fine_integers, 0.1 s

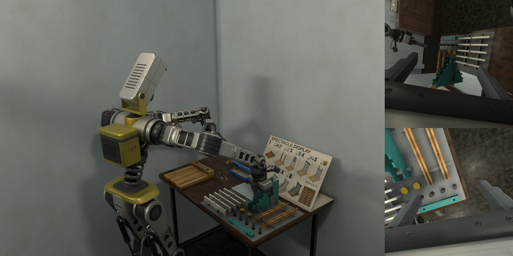R 251 -585 175, 19 -8 -98, -39 -92 0, 110. L 424 -158 307, -54 -62 -57, 24 53 -81, 110. Base. Camera -959 -1250 1018, 71 63 -33, 65 -76 -6
25120,-58523,17456,30274,-6111,3115,11000,42373,-15827,30675,-6687,-23805,11764,11000,0,0,0

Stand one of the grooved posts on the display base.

25066,-58539,17476,30254,-6113,3104,11000,42320,-15828,30686,-6692,-23794,11771,11000,3575,150,851
